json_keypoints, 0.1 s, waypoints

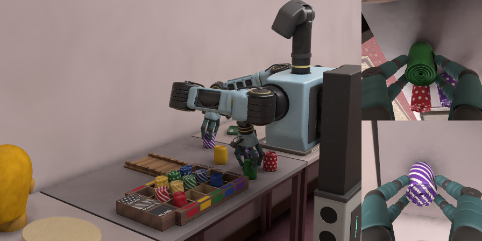R 644 -288 885, 18 5 -98, -25 97 0, 38, tips 19 -26 131, 19 28 132, -19 28 131, -19 -28 131. L 289 -63 883, -3 -19 -98, 99 -16 0, 39, tips 19 27 132, 19 -28 131, -19 -28 132, -19 28 132. Base. Camera -633 1519 1536, 60 -76 -25, -78 -62 -2
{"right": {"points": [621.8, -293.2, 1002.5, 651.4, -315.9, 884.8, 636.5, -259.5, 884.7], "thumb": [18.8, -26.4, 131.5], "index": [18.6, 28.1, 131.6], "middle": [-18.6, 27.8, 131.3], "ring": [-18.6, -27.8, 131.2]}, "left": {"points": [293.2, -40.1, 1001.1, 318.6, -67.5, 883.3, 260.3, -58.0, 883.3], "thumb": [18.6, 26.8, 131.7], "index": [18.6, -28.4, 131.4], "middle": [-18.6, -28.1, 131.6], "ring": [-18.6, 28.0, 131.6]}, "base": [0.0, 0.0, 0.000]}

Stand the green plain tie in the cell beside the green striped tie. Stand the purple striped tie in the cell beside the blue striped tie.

{"right": {"points": [621.7, -293.5, 1002.8, 649.7, -309.6, 885.0, 637.9, -266.3, 884.9], "thumb": [18.8, -19.0, 131.6], "index": [18.6, 20.5, 131.7], "middle": [-18.6, 21.3, 131.3], "ring": [-18.6, -21.2, 131.3]}, "left": {"points": [292.2, -40.3, 1001.2, 311.5, -66.2, 883.5, 267.1, -59.4, 883.2], "thumb": [18.6, 18.5, 130.8], "index": [18.6, -21.3, 130.5], "middle": [-18.6, -20.7, 130.6], "ring": [-18.6, 20.6, 130.6]}, "base": [0.1, -0.1, 0.000]}
